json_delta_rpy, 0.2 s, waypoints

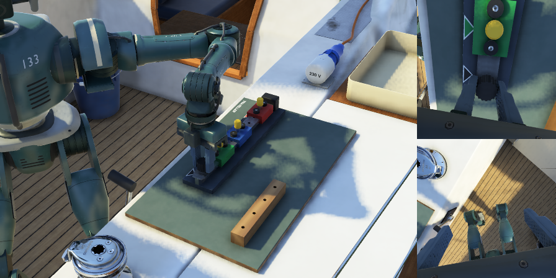R 449 -72 344, 0 0 -100, 0 -100 0, 110. L 350 402 67, 1 1 -100, 83 56 1, 28. Base. Camera 1438 111 956, -78 22 -59, 29 96 -3

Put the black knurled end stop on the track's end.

{"right": {"position": {"x": 0.0, "y": -0.2, "z": 0.0}}, "left": {"position": {"x": 0.2, "y": -0.9, "z": -2.0}, "rotation": {"roll": -0.3, "pitch": -0.1, "yaw": -0.1}, "grip": 0.17}}
